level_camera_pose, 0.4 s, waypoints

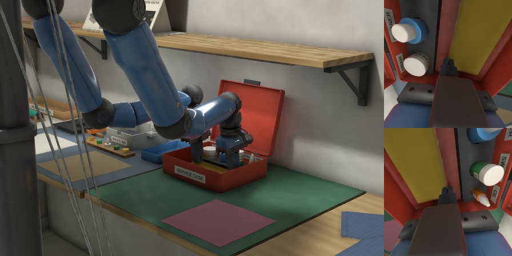R 131 610 1752, 9 99 9, 72 -13 68, 2. L 18 608 1870, 9 99 9, -72 13 -68, 2. Base. Camera 1425, 0 26 97, 100 0 0
R533653688509599509572487568002 L505652718509599509428513432002 B500500500

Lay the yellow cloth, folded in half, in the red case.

R535655690509599508573488568000 L507654720509599509428512432000
